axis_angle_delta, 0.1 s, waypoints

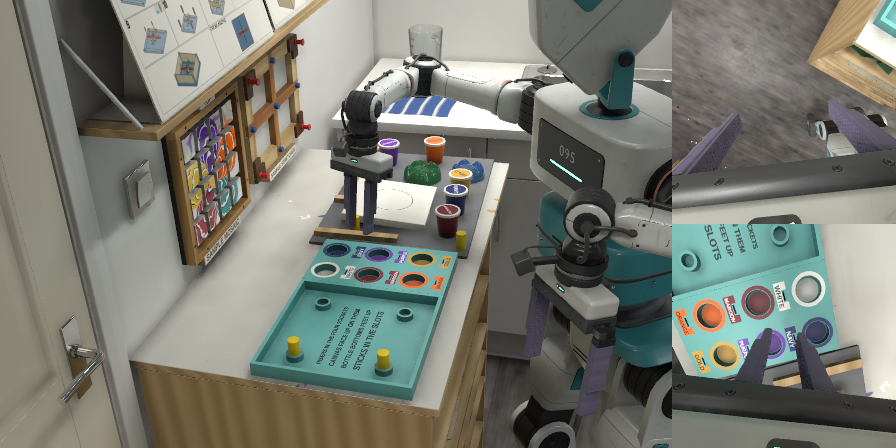R 446 -291 111, 9 6 -99, 51 -86 0, 36. L 382 360 177, 10 0 -100, 0 -100 0, 128. Base. Camera 946 1145 953, -26 -84 -48, -94 33 -6

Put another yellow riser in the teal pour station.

right position: -2.7 -10.7 0.0; rotation: -0.02 0.03 1.00 16.7
left position: 0.0 0.1 0.0; rotation: -0.17 0.97 -0.19 0.6
base: 0.0 0.0 0.0
